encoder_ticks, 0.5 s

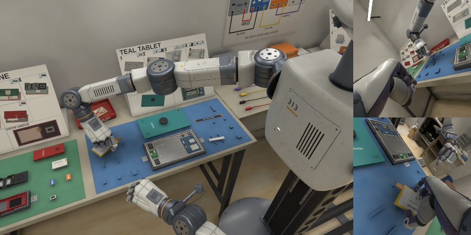R joints 78 32 -88 20 117 -102 -130, 603 -400 31, 1 -3 -100, -47 88 -3, 33, tips 15 13 110, 16 80 111, 6 44 65, -10 41 57, -22 41 52. L joints 45 19 -70 94 -157 18 -154, 548 -147 53, 35 -54 -76, -41 65 -65, 0, tips 21 -44 80, 17 -48 125, 6 -43 74, -10 -41 66, -22 -39 60. Torso joints 656. Base. Camera 587 273 772, -28 -67 -69, -92 39 0
2933,2417,1047,2275,3382,886,566,33,15,13,110,16,80,111,6,44,65,-10,41,57,-22,41,52,2559,2268,1250,3118,261,2256,292,0,21,-44,80,17,-48,125,6,-43,74,-10,-41,66,-22,-39,60,656,0,0,2048

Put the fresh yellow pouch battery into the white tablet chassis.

2949,2402,1059,2235,3383,843,555,19,15,19,109,16,75,110,6,45,63,-11,42,56,-21,41,51,2558,2268,1250,3119,260,2257,292,0,21,-44,80,17,-48,125,6,-43,74,-10,-40,66,-22,-39,60,656,0,0,2048
